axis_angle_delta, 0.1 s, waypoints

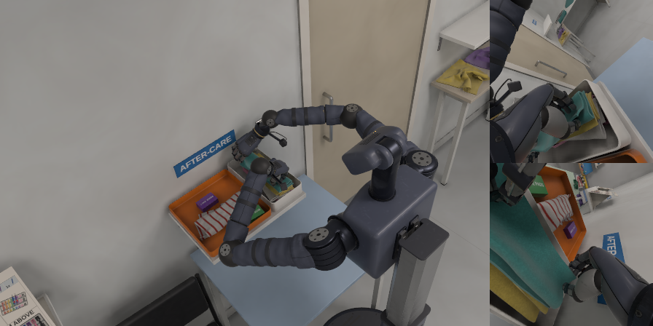R 693 57 426, 47 4 -88, -9 100 0, 20, tips 15 29 124, 21 64 125, 4 65 126, -12 65 121, -28 66 110. L 494 50 424, 28 2 -96, -7 100 0, 21, tips 15 -29 124, 21 -65 125, 4 -64 125, -13 -65 121, -27 -67 109. Base. Camera -460 776 1763, 60 -37 -71, -63 -77 -13

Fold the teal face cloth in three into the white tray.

right position: 0.1 0.4 0.4; rotation: 0.15 -0.99 -0.06 0.9; gripper: 2.6; thumb: 0.0 -0.3 0.0; index: 0.0 0.4 0.0; middle: 0.0 0.4 0.0; ring: 0.0 0.3 0.0; little: 0.0 0.4 0.0
left position: 0.1 0.4 0.4; rotation: 0.28 -0.96 0.00 0.9; gripper: 2.7; thumb: 0.0 0.3 0.0; index: 0.0 -0.3 0.0; middle: 0.0 -0.3 0.0; ring: 0.0 -0.4 0.0; little: 0.0 -0.4 0.0
base: -0.1 0.0 0.0
